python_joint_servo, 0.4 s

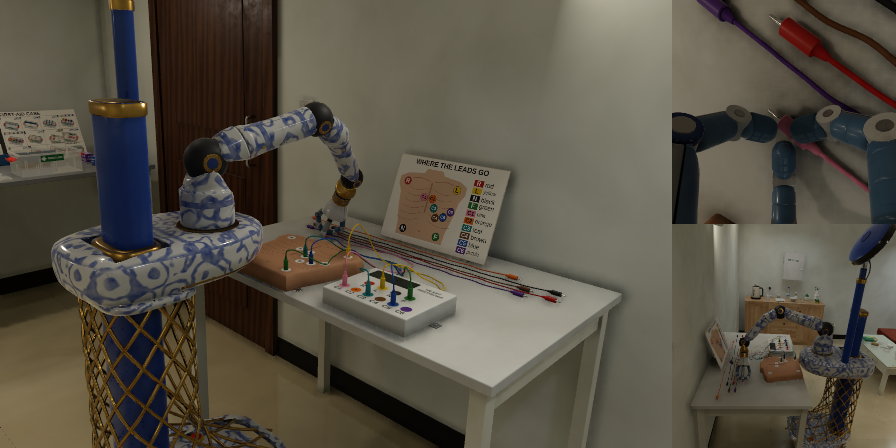R joints 15 69 27 74 7 42 79, 616 131 15, -1 49 -87, 2 -87 -49, 11, tips 0 -14 133, 12 7 132, -11 6 132. Torso joints 590. Base. Camera -760 -1255 614, 69 67 -28, 70 -71 3
arm.servo_j([0.260, 1.202, 0.463, 1.299, 0.123, 0.730, 1.380])
arm.gripper.move(0.011)
arm.move_thumb(0.000, -0.014, 0.133)
arm.move_index(0.012, 0.007, 0.132)
arm.move_middle(-0.011, 0.006, 0.132)
torso.move(0.590)
base.move(0.000, 0.000, 0.000)

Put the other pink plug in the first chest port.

arm.servo_j([0.270, 1.197, 0.465, 1.340, 0.127, 0.696, 1.368])
arm.gripper.move(0.012)
arm.move_middle(-0.012, 0.008, 0.133)
